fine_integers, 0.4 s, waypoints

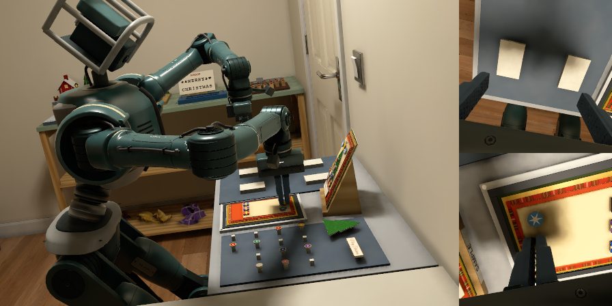R 448 -121 28, -1 2 -100, -100 0 1, 4. L 375 116 122, -1 0 -100, 0 -100 0, 110. Base. Camera 388 -1293 535, -5 95 -30, 99 0 -15
44796,-12088,2795,-22176,22181,269,386,37541,11565,12231,31409,-34,-98,10954,0,0,0

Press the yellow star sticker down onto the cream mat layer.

44798,-12083,3179,-22080,22221,205,692,37541,11553,12225,31459,-11,-86,10954,-7,16,0
